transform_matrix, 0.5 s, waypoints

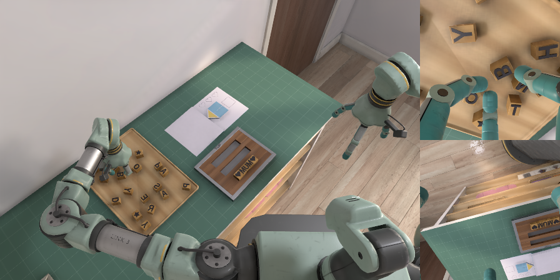R 423 -179 307, 0 0 -100, 0 100 0, 142, tips 0 -82 147, 71 41 147, -71 41 147. L 427 537 58, 1 0 -100, -28 96 0, 26, tips 0 40 146, 10 -6 147, -10 -6 146. Base. Camera -81 235 1046, 54 0 -84, 1 -100 1
right matrix: -1.000 0.002 -0.003 0.423 0.002 1.000 0.000 -0.179 0.003 0.000 -1.000 0.307; gripper: 0.142; thumb: 0.000 -0.082 0.147; index: 0.071 0.041 0.147; middle: -0.071 0.041 0.147
left matrix: -0.960 -0.281 0.005 0.427 -0.281 0.960 0.002 0.537 -0.006 0.001 -1.000 0.058; gripper: 0.026; thumb: 0.000 0.040 0.146; index: 0.010 -0.006 0.147; middle: -0.010 -0.006 0.146
base: 0.000 0.000 0.000

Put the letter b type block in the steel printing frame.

right matrix: -1.000 0.002 -0.002 0.423 0.002 1.000 0.001 -0.180 0.002 0.001 -1.000 0.307
left matrix: -0.962 -0.272 0.002 0.428 -0.272 0.962 0.001 0.538 -0.003 0.001 -1.000 0.030; middle: -0.010 -0.006 0.147
